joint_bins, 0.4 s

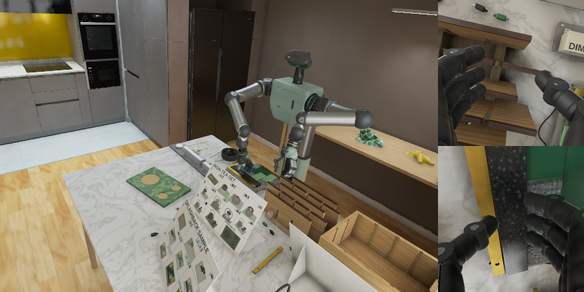R joints 86 1 -113 77 -70 15 -14, 458 26 76, -24 0 -97, -97 -1 24, 28, tips 0 -23 145, 23 22 146, 0 22 146, -23 22 146. L joints 123 67 -125 132 -72 -21 -110, 497 342 262, 45 11 -89, 16 -99 -4, 51, tips 0 35 145, 23 -34 147, 0 -33 147, -23 -34 147. Torso joints 892. Base. Camera 1578 1115 1080, -56 -68 -47, -80 60 7

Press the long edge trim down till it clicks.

128 128 128 128 128 128 128 56 128 128 128 128 128 128 128 128 128 128 128 128 128 128 128 128 128 128 128 104 128 128 128 128 128 128 128 128 128 128 128 128 128 128 128 128
